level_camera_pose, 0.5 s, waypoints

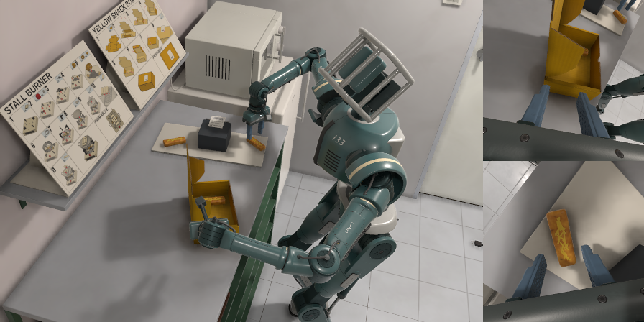R 115 1244 1661, -1 100 0, -74 -1 -67, 52. L -50 1133 1042, -9 64 76, 99 -4 15, 40. Base. Camera 1308, 3 64 77, 100 -5 0
R529811665499600500426499433052 L487783511491564576599496515040 B500500500

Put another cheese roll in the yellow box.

R528821665499600500425499434052
